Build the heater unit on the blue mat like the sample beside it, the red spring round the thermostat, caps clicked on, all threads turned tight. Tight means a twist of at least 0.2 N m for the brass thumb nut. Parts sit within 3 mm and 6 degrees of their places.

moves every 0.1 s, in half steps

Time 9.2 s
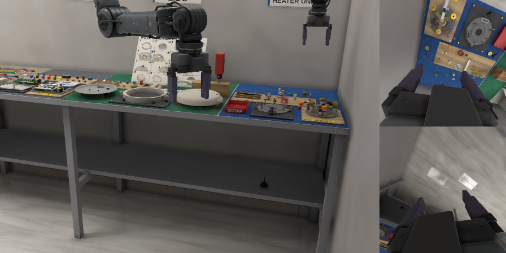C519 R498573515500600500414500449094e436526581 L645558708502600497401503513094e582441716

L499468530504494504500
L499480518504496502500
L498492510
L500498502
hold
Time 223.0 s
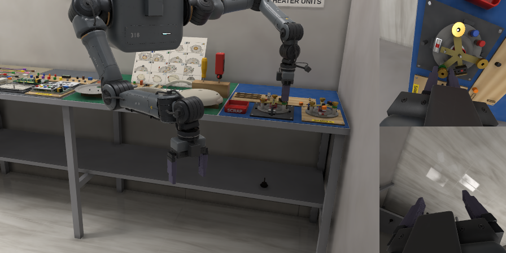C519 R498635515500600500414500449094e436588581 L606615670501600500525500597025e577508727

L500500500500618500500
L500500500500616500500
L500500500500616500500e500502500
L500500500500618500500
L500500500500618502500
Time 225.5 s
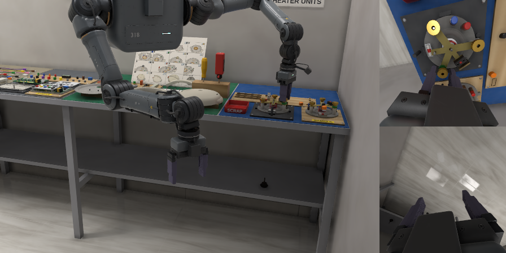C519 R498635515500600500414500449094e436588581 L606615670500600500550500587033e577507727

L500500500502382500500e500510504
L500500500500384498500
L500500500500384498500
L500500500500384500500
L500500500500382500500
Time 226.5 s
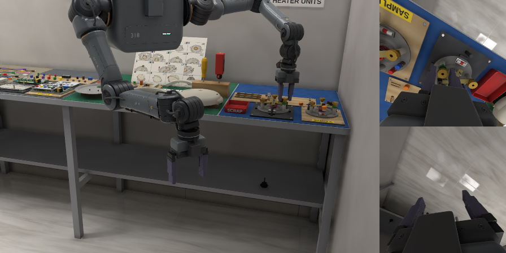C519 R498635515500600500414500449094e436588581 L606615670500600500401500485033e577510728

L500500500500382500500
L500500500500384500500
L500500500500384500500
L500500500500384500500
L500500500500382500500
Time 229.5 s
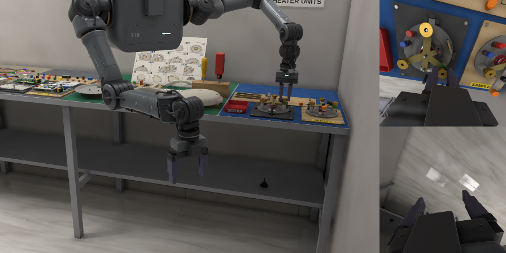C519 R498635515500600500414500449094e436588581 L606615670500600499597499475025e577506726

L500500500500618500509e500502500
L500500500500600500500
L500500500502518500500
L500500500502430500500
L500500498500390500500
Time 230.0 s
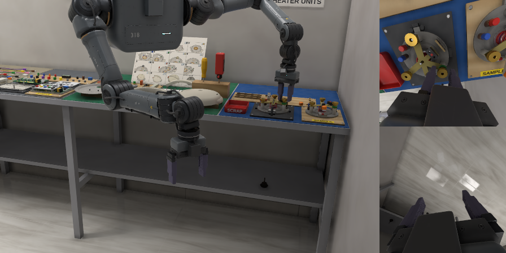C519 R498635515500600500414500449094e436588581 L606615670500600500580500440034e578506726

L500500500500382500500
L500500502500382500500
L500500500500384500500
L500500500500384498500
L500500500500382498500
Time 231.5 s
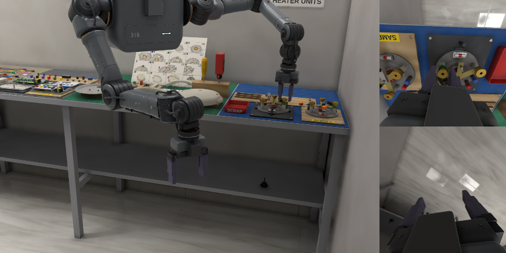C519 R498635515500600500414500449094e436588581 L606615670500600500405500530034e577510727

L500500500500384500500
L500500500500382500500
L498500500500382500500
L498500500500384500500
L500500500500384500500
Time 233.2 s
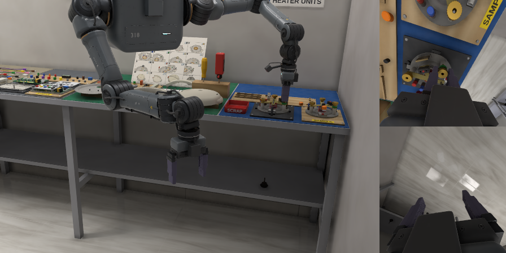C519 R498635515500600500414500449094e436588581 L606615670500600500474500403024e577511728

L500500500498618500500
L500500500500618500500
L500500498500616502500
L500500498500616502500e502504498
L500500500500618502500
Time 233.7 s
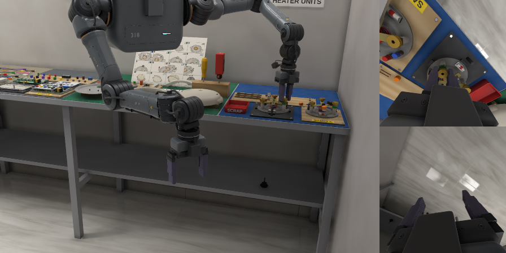C519 R498635515500600500414500449094e436588581 L606615670500600501402500481024e577510727

L500500500500618502500
L500500500500616502500
L500500500500616502500
L500500498500618502500
L500500500500618502500
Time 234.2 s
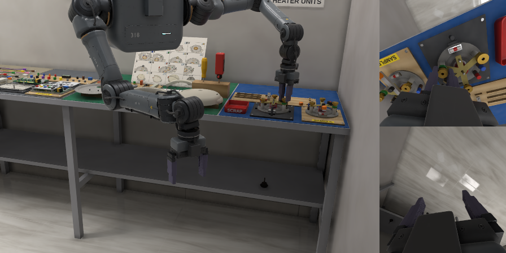C519 R498635515500600500414500449094e436588581 L606615670501600500440500580024e577509727

L500500500500618502500e500502500
L500500500500616502500
L500500500500616500500
L500500500500618500500
L500500500500618500500
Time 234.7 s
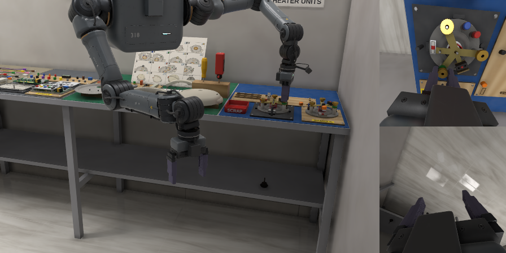C519 R498635515500600500414500449094e436588581 L606615670501600500547500588024e577508727

L500500500500616500500
L500500500500616500500
L500500500500618500500e500502500
L500500500500618502500
L500500500500616502500
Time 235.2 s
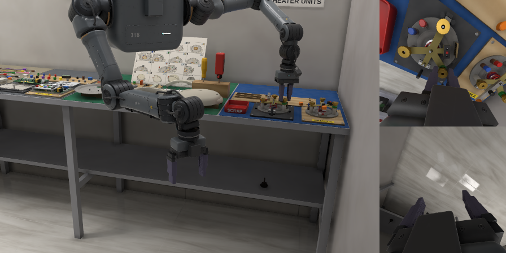C519 R498635515500600500414500449094e436588581 L606615670500600499600500497024e577507726

L500500500500616500510
L500500500500618500509
L500500500500602502500
L500500500500518500500
L500500500500428500500
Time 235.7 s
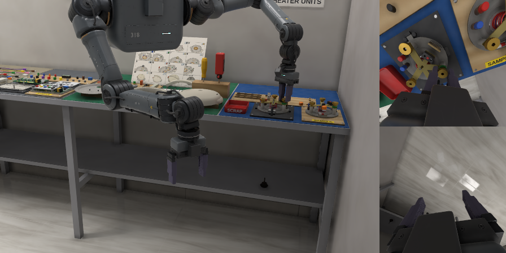C519 R498635515500600500414500449094e436588581 L606615670500600499563499422026e578505726

L500500500500390500500
L500500500502384500500e500512504
L500500500500384500500
L500500498500382500500
L500500500500382500500
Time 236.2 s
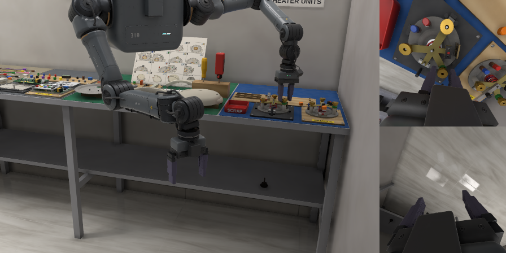C519 R498635515500600500414500449094e436588581 L606615670500600500597500526033e577507726

L500500500500384500500
L500500502500384500500
L500500500500382500500
L500500500500382500500e500512502
L500500500502384500500
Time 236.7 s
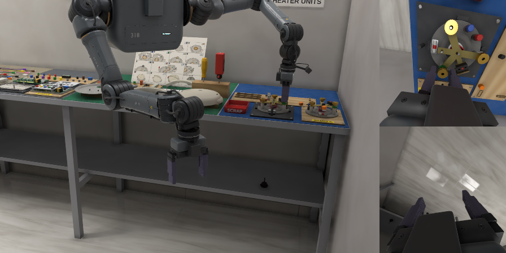C519 R498635515500600500414500449094e436588581 L606615670500600500518500598033e577508727

L500500500502384500500
L500500500500382500500
L500500500500384498500
L500500500500384498500
L498500500500384500500
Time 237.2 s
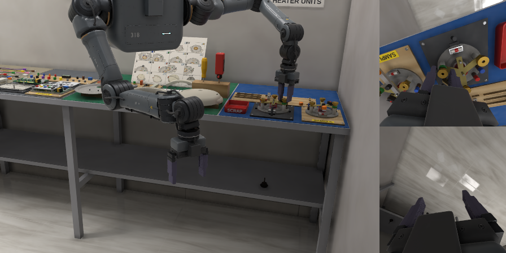C519 R498635515500600500414500449094e436588581 L606615670500600500420500560033e577509727

L500500500500384500500
L500500500500382500500
L500500500500382500500e498510506
L500500500500382500500
L500500498500384500500
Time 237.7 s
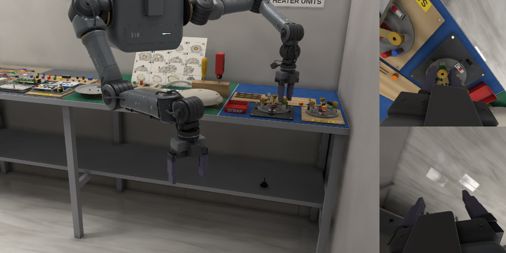C519 R498635515500600500414500449094e436588581 L606615670500600500412500453033e577511728

L500500500500384500500
L500500500500384500500
L500500500500382500500
L500500500500398500481
L500500500500482500500
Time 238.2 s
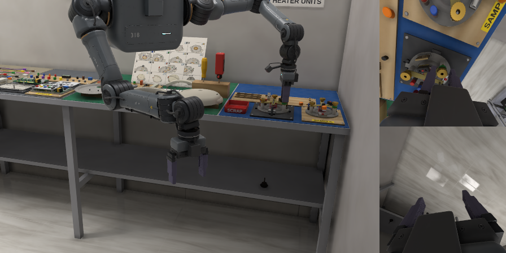C519 R498635515500600500414500449094e436588581 L606615670500600500499500400033e577511728

L500500502500572500500
L500500500500610500500
L500500500500616500500e500504500
L500500500500618502500
L500500500500618502500
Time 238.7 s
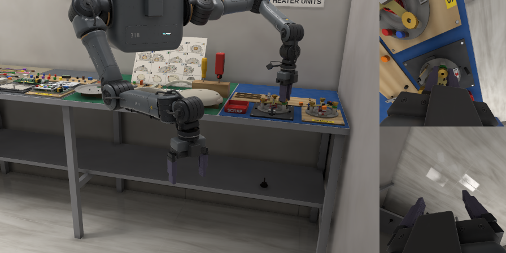C519 R498635515500600500414500449094e436588581 L606615670500600500427500432024e577511728

L500500500500618500500
L500500500500616500500
L500500498500616502500
L500500498500618502500
L500500500500618502500
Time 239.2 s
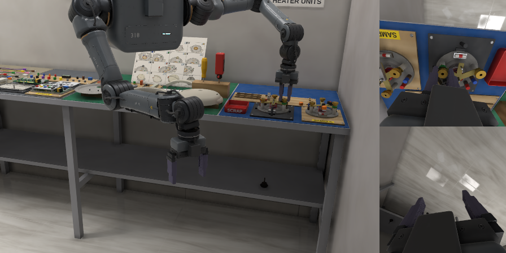C519 R498635515500600500414500449094e436588581 L606615670500600501411500546024e577509727

L500500500500618502500
L500500500500616502500e500504502
L500500500500616502500
L500500500500618502500
L500500500500618500500
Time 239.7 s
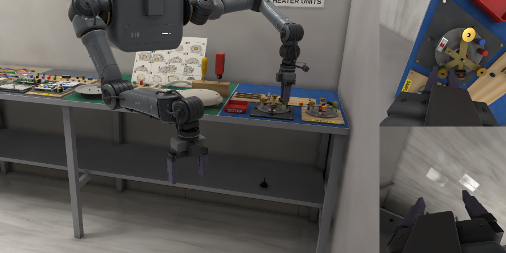C519 R498635515500600500414500449094e436588581 L606615670500600500503500600024e577509727

L500500500500618500500
L500500500500616500500
L500500500500616500500
L500500500500618500500
L500500500500618502500
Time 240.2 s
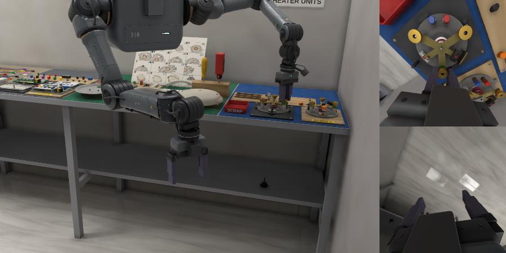C519 R498635515500600500414500449094e436588581 L606616670501600500592499540024e577507726

L500500500500616502500e500502500
L500500500500616500500
L500500500500618500510
L500500500500618502509
L500500500500608502500
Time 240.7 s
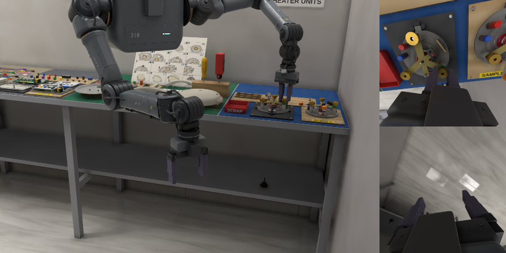C519 R498635515500600500414500449094e436588581 L606616670500600499576500435024e578506726

L500500500500566500500
L500500500500522500500
hold
hold
L500500500500500500500
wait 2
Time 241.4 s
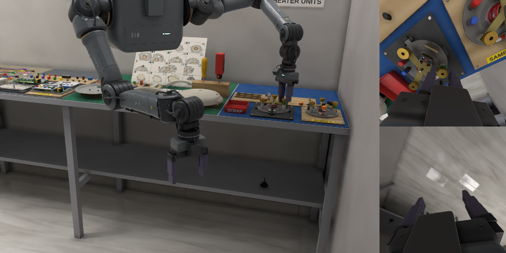C519 R498635515500600500414500449094e436588581 L606616670500600499554499416033e578505725

L500500500500454500500
L500500500500410500500
L500500500500396500500e500510502
L500500500500394500500
L500500500500392500500
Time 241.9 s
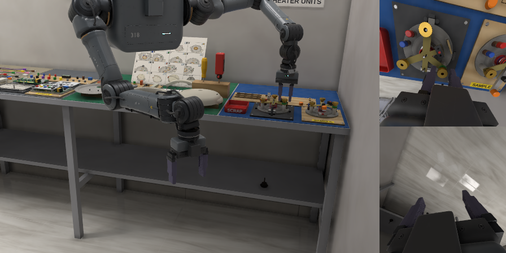C519 R498635515500600500414500449094e436588581 L606616670500600499599500484033e577507726

L500500500500392500500
L500500500500394500500
L500500500502394500500
L500500500502392500500
L500500500500392498500e498510506
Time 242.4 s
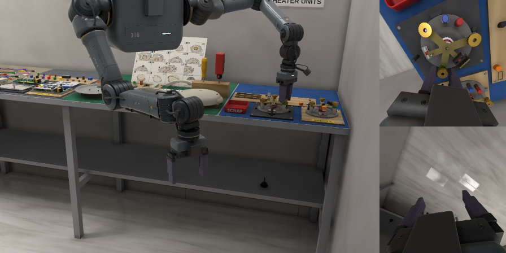C519 R498635515500600500414500449094e436588581 L606616670500600500564500577033e578507726

L500500500500394498500
L500500500500394500500
L500500500500394500500
L500500500500392500500
L500500500500394500500
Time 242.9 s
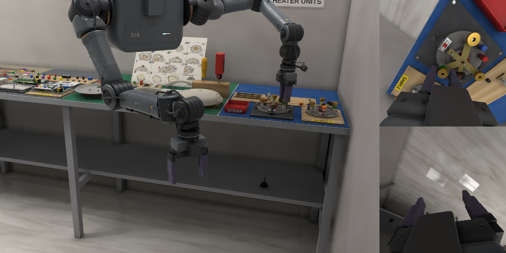C519 R498635515500600500414500449094e436588581 L606616670500600500478500598033e577509727

L500500500500400500481
L500500500500438500500
hold
L500500500500498500500
hold
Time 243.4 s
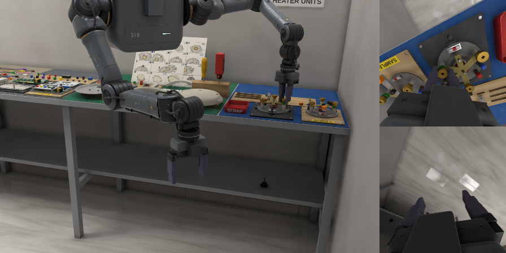C519 R498635515500600500414500449094e436588581 L606616670500600500436500576025e577509727

hold
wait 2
L500500500500546500500
L500500500500592500500
L500500500500606500500
L500500500500602500500e500504500
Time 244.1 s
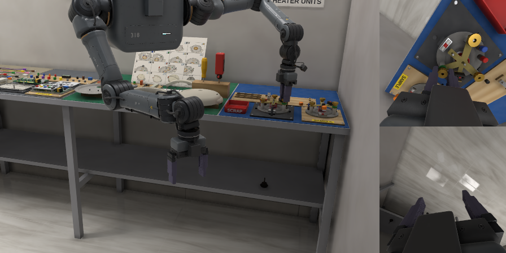C519 R498635515500600500414500449094e436588581 L606616670500600500485500599025e577508727

L500500500500578500500
L500500500500552500500
L500500500500540500500
L500500500500536500500
L500500500500536500500
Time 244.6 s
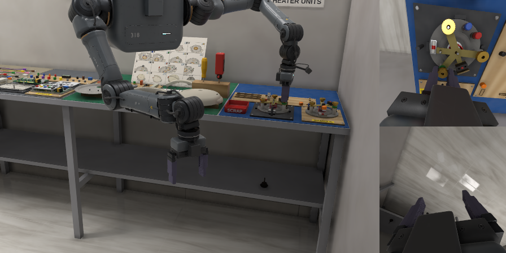C519 R498635515500600500414500449094e436588581 L606616670500600500537500593025e577508727

L500500500500490500500
hold
hold
hold
hold
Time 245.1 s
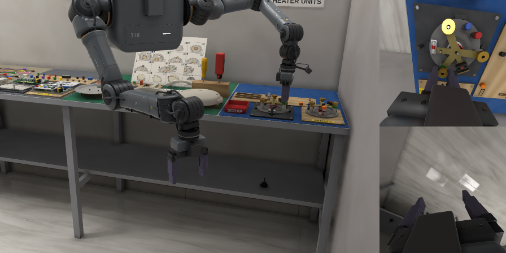C519 R498635515500600500414500449094e436588581 L606616670501600500533500594024e577508727

L498500500500538500500
L498500500500576502500
L498500500500592502500
L498500500500594500500
L500500498500594500500
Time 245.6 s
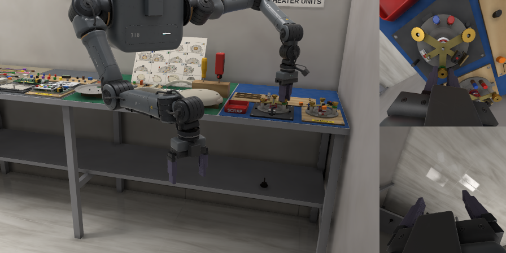C519 R498635515500600500414500449094e436588581 L606616670500600500587500550025e577507726

L500500498500594500500
L500500498500594500500e500500500
L498500500500586500500
L500500500500556502500
hold
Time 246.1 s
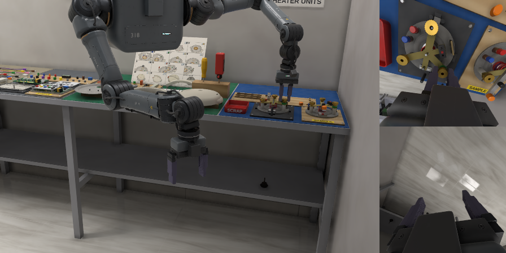C519 R498635515500600500414500449094e436588581 L606616670500600500599500484025e578507726

L500500500500504500500
hold
L500500500500502500510
hold
hold
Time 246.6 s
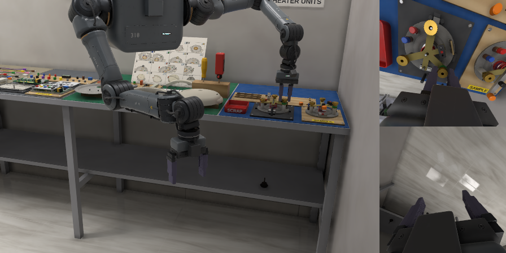C519 R498635515500600500414500449094e436588581 L606616670500600500599500484034e578507726

hold
L500496500
L500476502
L499456512500500500489
L499460552
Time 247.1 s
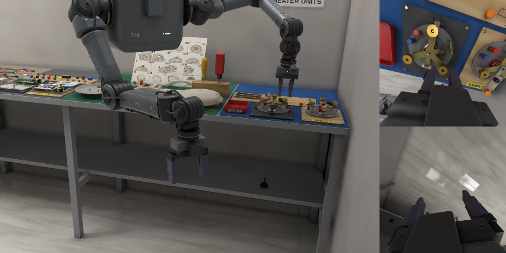C519 R498635515500600500414500449094e436588581 L606609672500600500599500483034e576504727

L497474594e448440543
L494488618500502500500
L494498620
L494500620
L496500622e451464526
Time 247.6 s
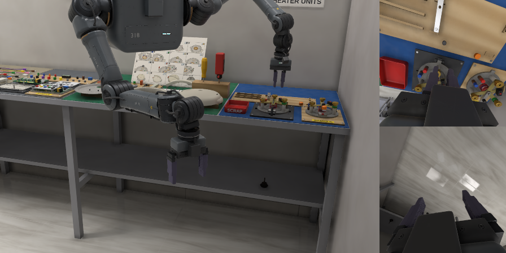C519 R498635515500600500414500449094e436588581 L604607705500600500598500482023e561488737

L496500622500502500500e455472524
L496500620e461476518
L496500618e469482513
L497502610500502500500e477490511
L496516588e492504510
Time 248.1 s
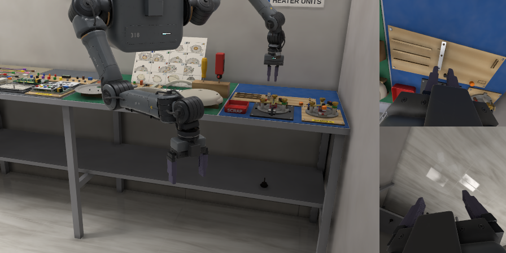C519 R498635515500600500414500449094e436588581 L604608737500600500598500480023e552483742

L497530560e506518506
L499536528
L500530506
L500518500
hold
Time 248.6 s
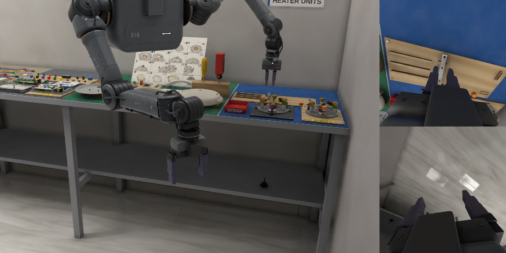C519 R498635515500600500414500449094e436588581 L603615742500600500598500480023e554487743

hold
hold
L502520500
L502540502
L500548500
L500546502
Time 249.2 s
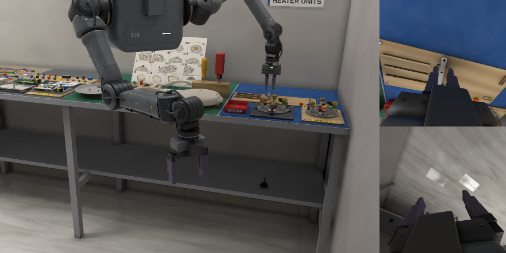C519 R498635515500600500414500449094e436588581 L603622743500600500598500480023e557491742

L500534500
L500522500
hold
hold
L500500500500500500484
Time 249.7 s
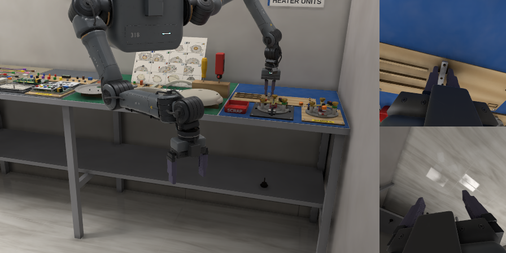C519 R498635515500600500414500449094e436588581 L603628743500600500598500480023e560495742

hold
L500500500
hold
hold
hold
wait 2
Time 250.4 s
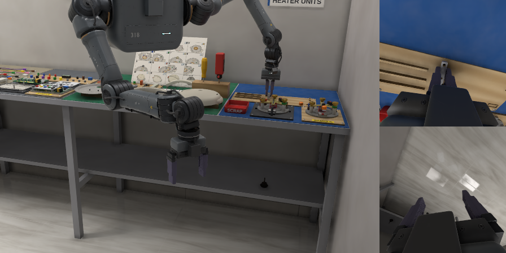C519 R498635515500600500414500449094e436588581 L603628743500600500598500480014e560495742

L500476500e486488507
L500452496e474472509
L497434476e470458505
L493430448500502500500e472454499
L490454417500504500500e488472493
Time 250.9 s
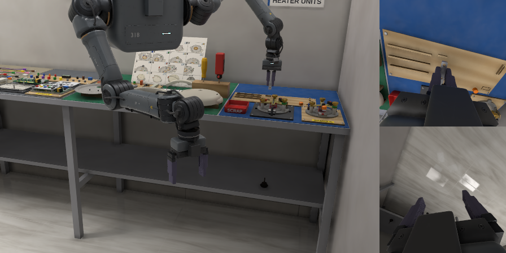C519 R498635515500600500414500449094e436588581 L603614737501600500598499480014e553486743

L487486393e508496490
L484500383500504502500e523510489
L484502383e529520489
L486502383500504500500
L486500385
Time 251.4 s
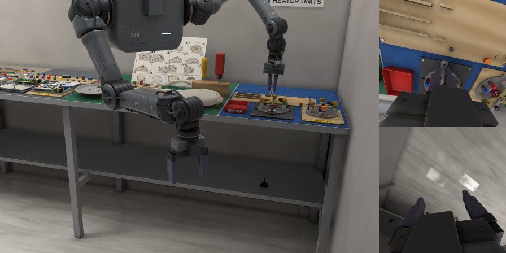C519 R498635515500600500414500449094e436588581 L598613702500600500597500476014e559489740

L486500387500502500500
L487500393498504500500
L488500409
L492502427500502500500
L494504452
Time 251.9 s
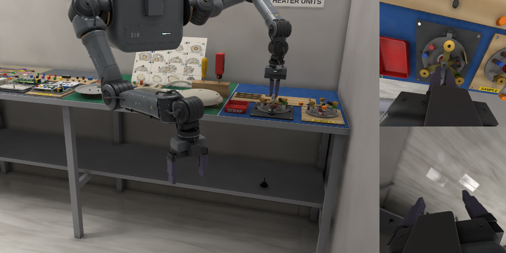C519 R498635515500600500414500449094e436588581 L595613677500600500596500474014e570499733

L495506472
L499504488
L500502496
hold
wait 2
L500502502
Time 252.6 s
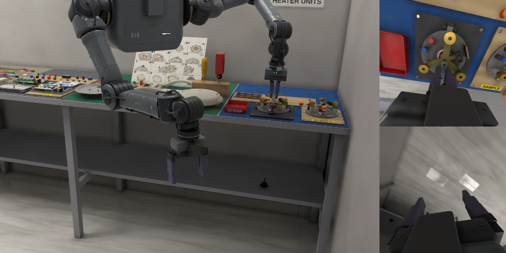C519 R498635515500600500414500449094e436588581 L595614675500600500596500474014e573501731

L500506502498502502500
L500508500
L500510500498500500500
L500510500
L500510500
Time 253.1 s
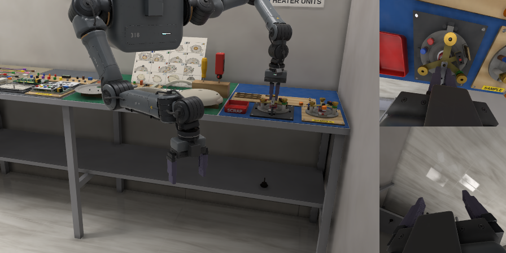C519 R498635515500600500414500449094e436588581 L595616675500600499596500473014e573502731

L500510500
L500510500
L500508500
L500508500
L500508500
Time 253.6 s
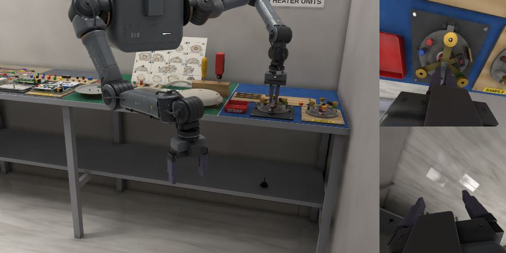C519 R498635515500600500414500449094e436588581 L595619675500600499596500473014e574503730

hold
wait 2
L500500500500500500510
L500500500500500500508
hold
hold
